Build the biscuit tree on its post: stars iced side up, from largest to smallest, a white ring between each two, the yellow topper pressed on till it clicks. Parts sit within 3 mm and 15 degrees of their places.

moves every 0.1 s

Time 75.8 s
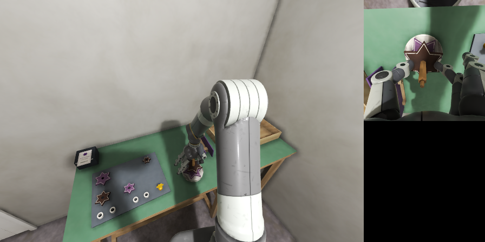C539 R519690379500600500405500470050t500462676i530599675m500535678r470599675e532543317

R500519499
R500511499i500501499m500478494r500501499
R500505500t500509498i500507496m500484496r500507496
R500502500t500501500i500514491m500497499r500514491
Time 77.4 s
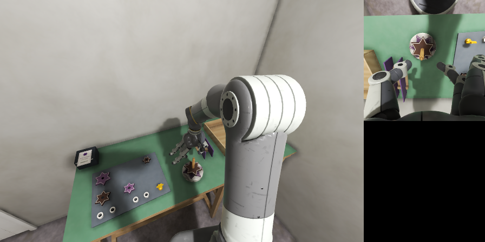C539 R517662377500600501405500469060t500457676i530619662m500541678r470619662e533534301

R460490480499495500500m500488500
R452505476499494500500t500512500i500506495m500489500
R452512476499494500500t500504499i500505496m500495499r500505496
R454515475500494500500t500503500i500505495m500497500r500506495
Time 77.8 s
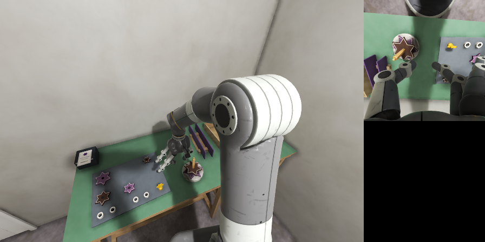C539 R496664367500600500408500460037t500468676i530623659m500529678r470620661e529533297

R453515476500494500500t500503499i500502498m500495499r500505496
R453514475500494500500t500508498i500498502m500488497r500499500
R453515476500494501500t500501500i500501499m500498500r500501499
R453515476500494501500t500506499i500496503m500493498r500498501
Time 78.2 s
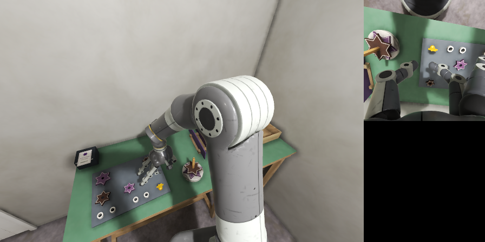C539 R475671356501600500412501452026t500472675i530623659m500522676r470622659e522534299

R453514476500494501500t500498501i500501499m500506502r500503497
R454514475500494501500t500498501i500505496e476508506
R454515475500495501500i500508493e474509506
R453515476500495501500i500504496m500503501e474511507
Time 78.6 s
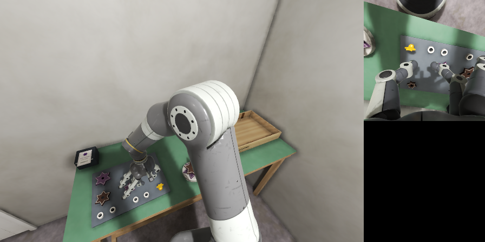C539 R457677346500600500416500446031t500471675i530624658m500526678r470624657e511538302

R453514476500494500500e473513506
R454514476500494500500e472514505
R454514475500494501500e471514504
R454514476500494501500e470515503
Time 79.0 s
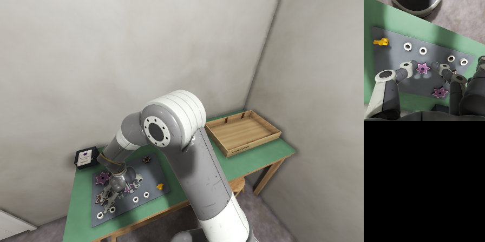C539 R436683336501600500421501438033t500471676i530624657m500527678r470624657e498544305

R454515476500494501500e469517502
R453515476500494501500e469519500
R453515476500494501500e468521498
R454515476500494501500
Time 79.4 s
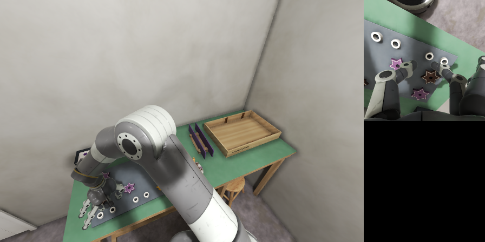C539 R415690325501600500427501431033t500471676i530625657m500527678r470624657e484553305

R456516477500494501500
R463517481500495501500
R474517486500497501500
R487511493
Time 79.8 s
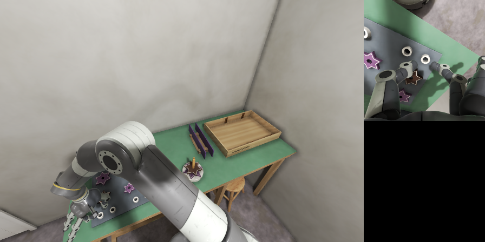C539 R398698316501600500432500426033t500471676i530625657m500527678r470624657e472564304

R497503498
hold
hold
hold
hold
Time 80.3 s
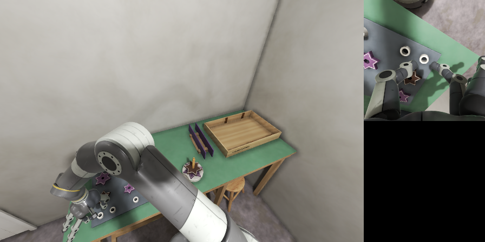C539 R398699316500600500432500426033t500471676i530625657m500527678r470624657e471564304

R500507500
R500515500
R500517500
R500514500t500504500m500495500
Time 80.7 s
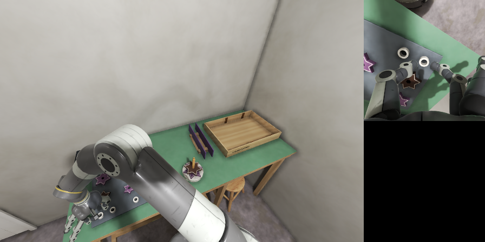C539 R398704316500600500432500426033t500471676i530625657m500527678r470624657e469567304

R501509500t500510500
R500505500m500495500
R500502500t500504500m500495500
Rt500500499m500497499
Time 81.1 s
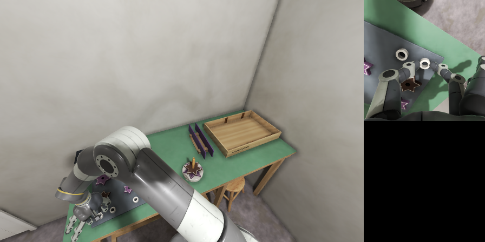C539 R397706316500600500432500426022t500477676i530625657m500523679r470624657e468568305

Rt500502499i500497503m500493498r500498503
Rt500504498i500493506m500491497r500494505
Ri500493506r500493506
Rt500505499i500492506r500492506
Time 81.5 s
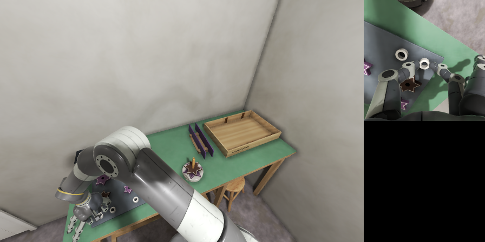C539 R397706316500600500432500426021t500477675i530619662m500521678r470619662e468568305

Ri500492506r500492506
R501497500i500492506r500492506
R501492500i500492505r500492505
R502481501i500492505r500492505
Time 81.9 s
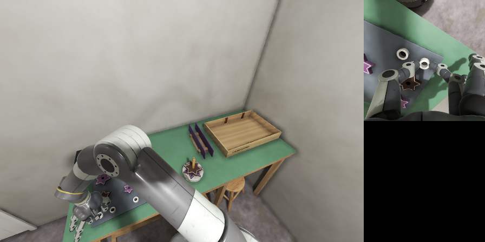C539 R398705316500600500432500426021t500477676i530610668m500521678r470611668e469567305

R506470503i500492505r500492505
R517463509i500492505r500492505
R529462515500501500500i500493504r500492504
R538468520500502500500
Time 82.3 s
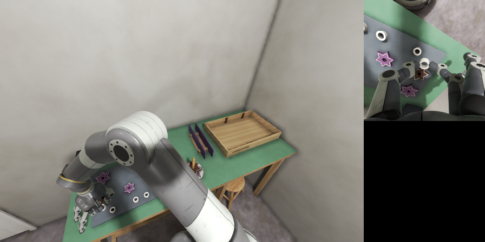C539 R407688321499600500432500427021t500477676i530600674m500521678r470600674e479556304

R544477522500502499500
R547484524499502499500
R548488525499502499500
R549490526500502499500
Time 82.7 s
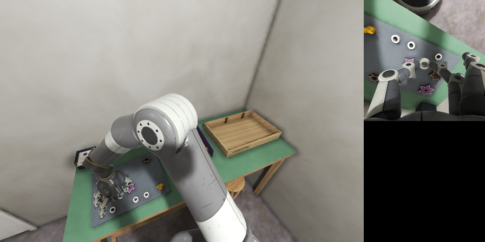C539 R425681330499600500430499429021t500477676i530599675m500521678r470598674e495546305

R548491525500502499500
R548491525500502499500
R548491525500502499500
R549491525500502499500
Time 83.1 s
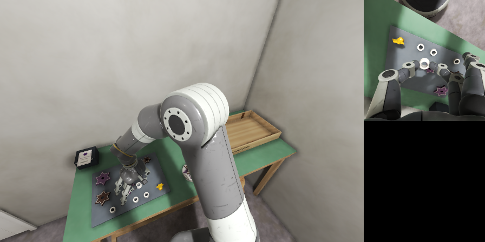C539 R449677343499600500428500431021t500477676i530599675m500521678r470598674e508540304

R549492525500503499500
R548492525
R548491525499502500500
R548491525499502500500
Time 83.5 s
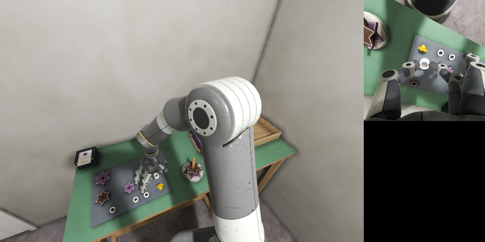C539 R471673354499600500426499433021t500477676i530599675m500521678r470598674e519536302

R549491525500502499500
R548491525500502499500e514496495
R548491525500503499500
R548492525
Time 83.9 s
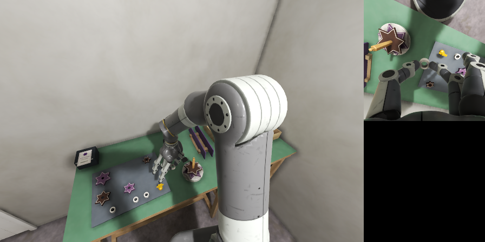C539 R493669365499600500423499436021t500477676i530599675m500521678r470598674e527534300

R549492526501502499500
R548491525501502499500
R547491524500502500500
R541492521500502500500
